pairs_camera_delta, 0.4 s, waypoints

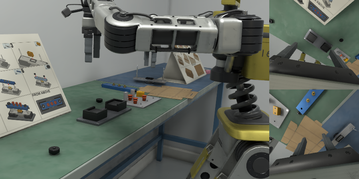R 73 -122 1508, -5 98 21, -46 -21 86, 54. L -135 -107 997, -5 97 22, 8 -21 97, 110. Base. Camera 331, 5 -97 -22

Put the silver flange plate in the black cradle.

R: position x=+9 y=+2 z=+85 rotation rx=-1.2 ry=+25.1 rz=+5.8 | L: position x=+0 y=+0 z=+0 | base forward=+0 left=+0 turn_left=+0.0
